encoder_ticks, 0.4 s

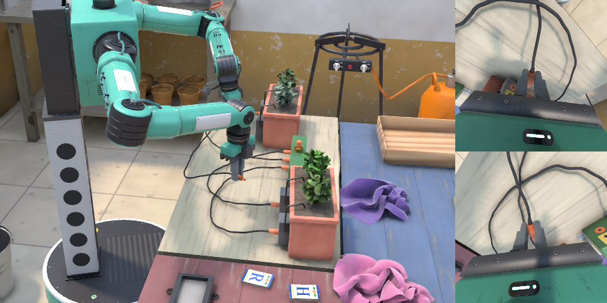R joints 74 91 -89 122 -98 77 -97, 399 -476 101, 0 1 -100, 77 63 0, 13. L joints 77 11 -94 105 69 -88 103, 476 -60 81, 13 1 -99, -13 99 -1, 13. Torso joints 660. Base. Camera 49 -1987 1066, 18 85 -50, 98 -20 1
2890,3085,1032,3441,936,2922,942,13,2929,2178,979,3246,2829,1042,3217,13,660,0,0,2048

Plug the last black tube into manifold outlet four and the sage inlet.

2906,2953,1026,3375,924,2941,807,0,2938,2184,971,3226,2838,1081,3031,0,662,0,0,2048
